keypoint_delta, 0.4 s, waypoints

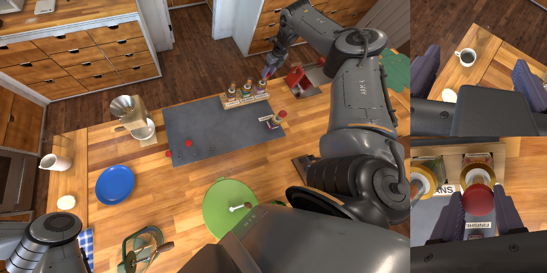R 351 591 611, 0 100 0, 91 0 41, 38. L -698 266 51, -45 70 55, 77 0 64, 94. Base. Head -39 69. Camera 1688, 0 93 36, 100 0 0

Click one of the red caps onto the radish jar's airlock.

R500500500509500504492500497 L500500500 B500500500
